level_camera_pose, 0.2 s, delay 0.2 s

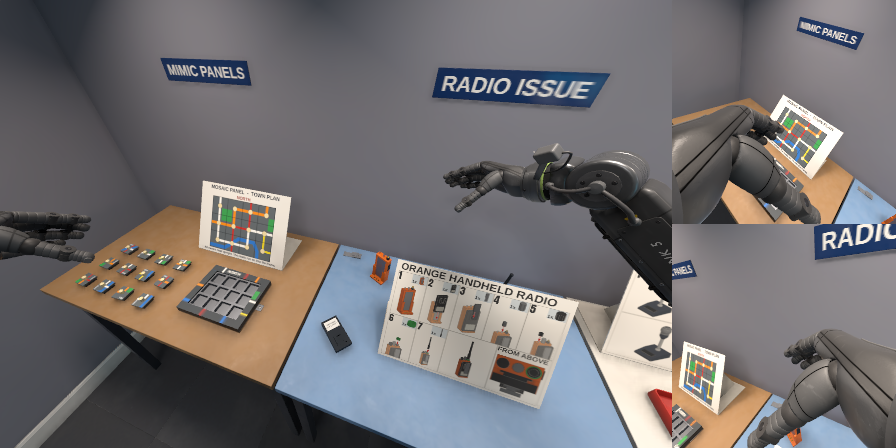R 236 249 414, -75 64 16, 13 -10 99, 81, tips 13 -10 103, 18 89 104, 3 90 105, -11 90 102, -24 88 86. L -344 218 241, 61 60 52, 67 -3 -74, 81, tips 13 10 103, 18 -89 104, 3 -89 105, -11 -90 102, -24 -88 86. Base. Head -5 39. Camera 763, 0 63 78, 100 0 0
R559562354425564516513490599081t500500500i500500500m500500500r500500500l500500500 L414554310561560552567497426081t500500500i500500500m500500500r500500500l500500500 B500500500 E500500

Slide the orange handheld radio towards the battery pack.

L414554311561560552567497426081 B575411635
